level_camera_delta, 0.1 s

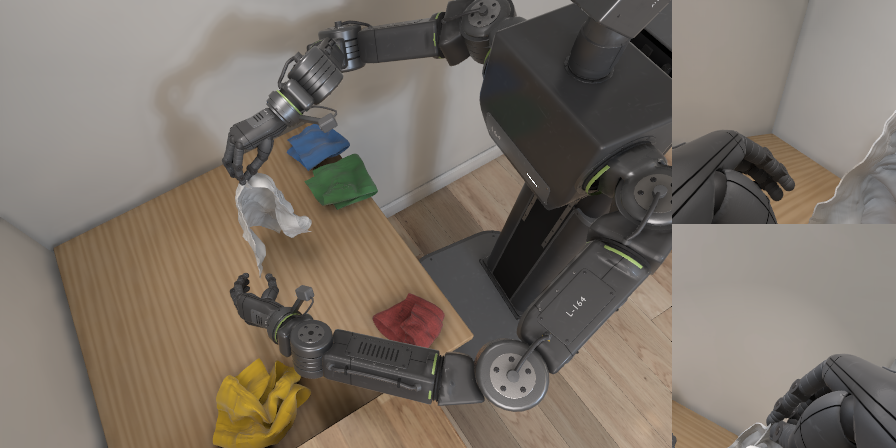R -206 621 442, -33 83 -45, -79 -50 -36, 0, tips 12 40 102, 18 46 105, 2 47 104, -11 42 102, -23 43 92. L -219 792 328, -13 50 85, 99 12 7, 30, tips 13 -18 105, 17 -60 105, 3 -61 105, -11 -61 102, -23 -63 92. Base. Camera 1802, -8 87 48, 100 9 0

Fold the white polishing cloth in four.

R500500500t506526483i498481491m501491496r500500500l500500500 L492517533500500500501t500500500i500500500m500501499r500500500l500500500 B500500500
